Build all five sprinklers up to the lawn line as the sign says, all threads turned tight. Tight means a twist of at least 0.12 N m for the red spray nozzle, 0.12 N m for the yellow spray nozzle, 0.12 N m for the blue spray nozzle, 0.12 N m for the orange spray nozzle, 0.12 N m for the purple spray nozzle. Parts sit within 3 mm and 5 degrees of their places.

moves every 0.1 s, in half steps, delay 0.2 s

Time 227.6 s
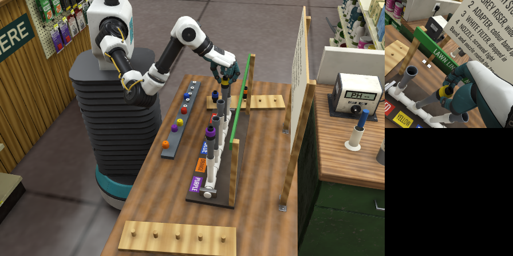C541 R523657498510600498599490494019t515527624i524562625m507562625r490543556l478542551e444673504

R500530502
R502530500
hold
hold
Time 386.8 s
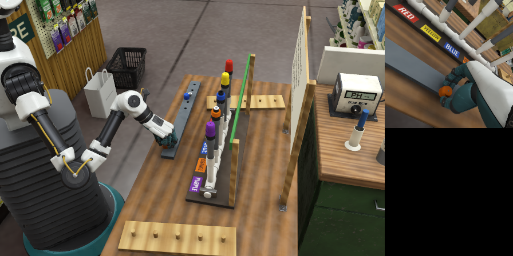C541 R467717481500600500597500477021t515527625i524563625m506563625r490541566l479539560e392711440

Rt501512497i500495499m500495498
Rr500500497l501501497
Ri499494498r500500497l501500497
R500488502l500500498
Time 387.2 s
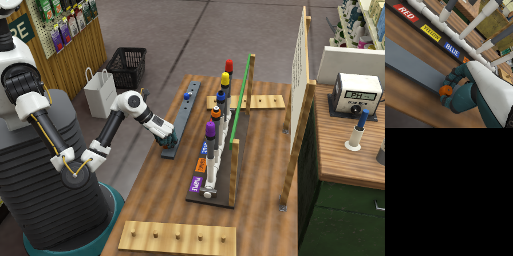C541 R467717481500600500597500477019t515530624i524564625m506564625r490541563l479539556e392711440

R500472502r500500497l500500498
R508448500500498498500
R522428498500494498500r500501497l500501498
R538412492500490498500
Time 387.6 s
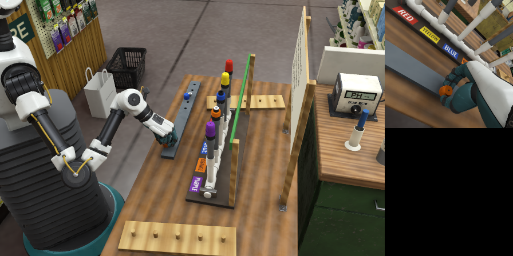C541 R467712481500600500597500477019t515530624i524563625m506564625r490540559l479540554e395708439

R548406489500488496500
R554402487498486494500t500510498r499501499l500501499
R558402487498484494500
R560402487500484494500
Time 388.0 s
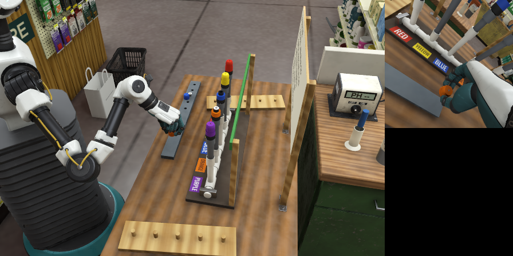C541 R477694479503600499599497485019t515529624i524563625m506564625r490542557l479541552e406696437

R560400485500484494500t500510497r500501499l500501499
R556402485500484492500
R554400485500484492500
R552400483500484490500
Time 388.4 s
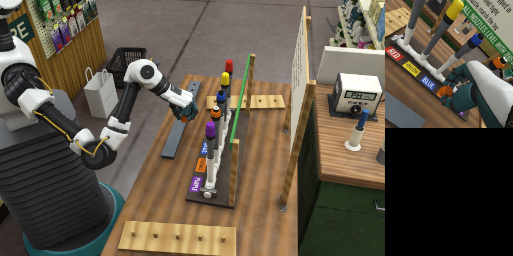C541 R490675476506600500600494497019t514529624i523563625m506564625r490543556l478542551e418689449

R550398483500484490500
R550404475498486492500
R548414463498488496500
R545432449498492502500
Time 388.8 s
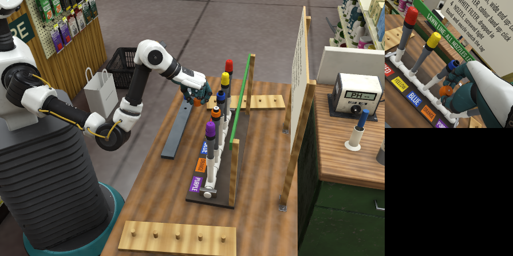C541 R501656472511599501599489507019t514529624i523563625m506564625r490543556l478542551e429677461

R541454437498496510500
R535472436498498512500
R525486446498500512500
R515500460498502510500
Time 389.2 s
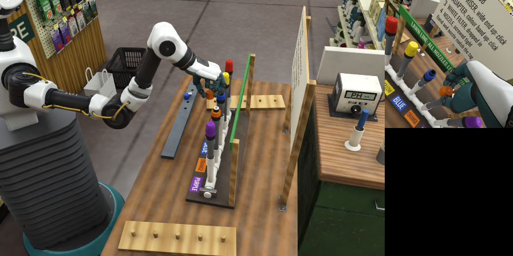C541 R511646459504600501599496512019t514529624i523563625m506564625r490543556l478542551e434659468

R510512472498502506500
R504516484
hold
hold
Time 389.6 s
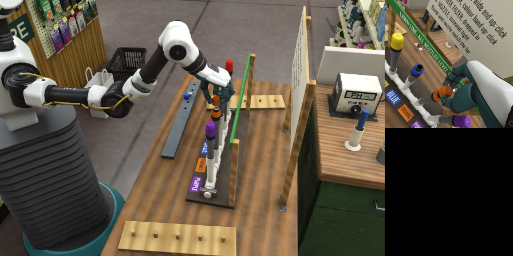C541 R513648454500600500599500512019t514529624i523563625m506564625r490543556l478542551e435653468

hold
hold
hold
hold
hold
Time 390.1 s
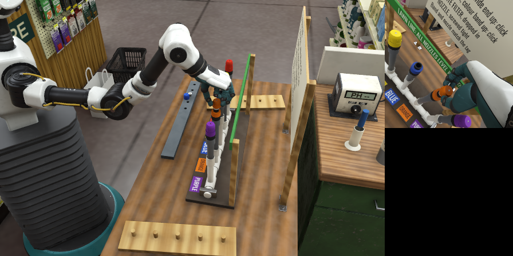C541 R513648454500600500599500511019t514529624i523563625m506564625r490543556l478542551e435654467

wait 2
R494500500t502510497
R492504500
R492506500
R494506502
R494508502
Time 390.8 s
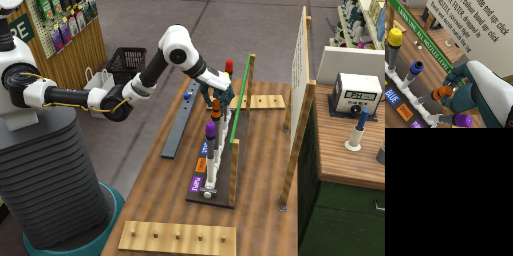C541 R512650453500600500599500511019t515529624i524563625m506564625r490543556l478542551e434656466

R496508502
R496508500
R496508500
R494508500500504500500
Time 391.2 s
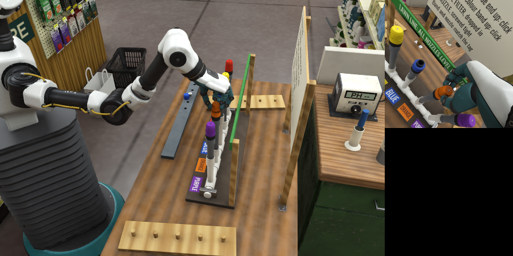C541 R512652454500600500599500511018t515530624i524564625m506564625r490543556l478542551e434658465

R496494500500500500500
R496494500500498502500
hold
hold
